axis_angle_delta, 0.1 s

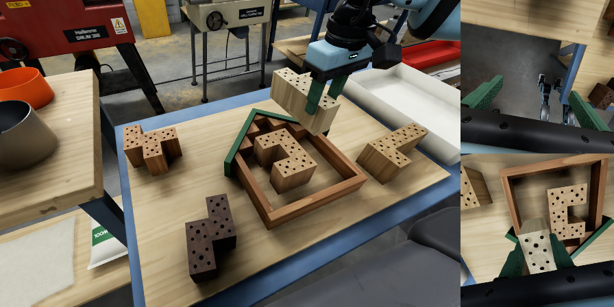R 485 -322 964, 0 0 -100, -13 99 -1, 40. L 417 270 1029, 0 0 -100, 0 -100 0, 110. Base. Head -20 49. Camera 215 -27 1218, 62 -23 -75, -34 -94 0

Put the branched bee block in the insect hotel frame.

right position: -3.1 4.3 0.0; rotation: 0.31 -0.09 -0.95 1.6; gripper: 3.1
left position: 0.0 0.0 0.0
base: 0.0 0.0 0.0
